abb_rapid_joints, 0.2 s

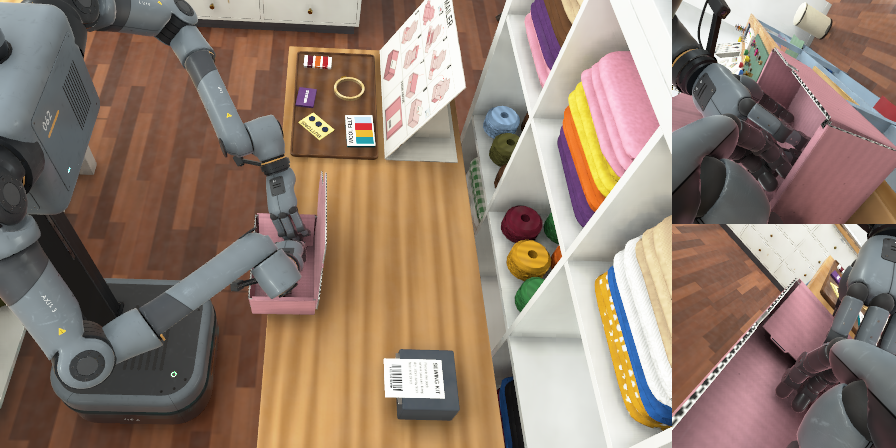R joints 17 33 -36 101 63 -65 -57, 499 -81 840, 15 2 -99, -1 100 2, 57, tips 16 10 123, 27 85 124, 6 83 124, -16 83 121. L joints 29 49 -63 110 48 -28 -34, 509 30 868, 44 -11 -89, 0 99 -13, 42, tips 17 -21 123, 26 -79 124, 6 -79 124, -15 -76 121. Torso joints 746. Base. Camera 552 -704 1991, 4 55 -83, 100 1 5
T_ROB_R: MoveAbsJ [17.3,32.8,-35.7,101.0,62.6,-64.7,-57.5], vmax, fine, tool0;
T_ROB_R: g_MoveTo 57.1;
T_ROB_R: Set_thumb [16.1,10.1,123.4];
T_ROB_R: Set_index [27.0,84.7,124.2];
T_ROB_R: Set_middle [5.6,82.7,124.4];
T_ROB_R: Set_ring [-15.9,83.4,121.1];
T_ROB_L: MoveAbsJ [29.0,49.4,-63.1,110.4,47.5,-28.4,-33.7], vmax, fine, tool0;
T_ROB_L: g_MoveTo 41.7;
T_ROB_L: Set_thumb [16.7,-20.8,123.1];
T_ROB_L: Set_index [26.5,-79.0,124.4];
T_ROB_L: Set_middle [5.6,-78.9,124.3];
T_ROB_L: Set_ring [-15.1,-75.6,121.4];
Set_torso [745.7];
Set_base [0.0,0.0,0.0];

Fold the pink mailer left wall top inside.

T_ROB_R: MoveAbsJ [17.3,32.5,-36.3,99.4,62.2,-64.1,-58.4], vmax, fine, tool0;
T_ROB_R: g_MoveTo 55.1;
T_ROB_R: Set_thumb [16.9,11.8,123.7];
T_ROB_R: Set_index [27.0,82.3,124.6];
T_ROB_R: Set_middle [5.6,83.1,124.4];
T_ROB_R: Set_ring [-15.9,82.9,121.1];
T_ROB_L: MoveAbsJ [30.0,46.6,-63.6,109.5,40.9,-36.4,-30.1], vmax, fine, tool0;
T_ROB_L: g_MoveTo 34.9;
T_ROB_L: Set_thumb [17.4,-24.8,123.2];
T_ROB_L: Set_index [26.5,-75.1,124.4];
T_ROB_L: Set_middle [5.6,-76.9,124.3];
T_ROB_L: Set_ring [-15.2,-73.7,121.4];
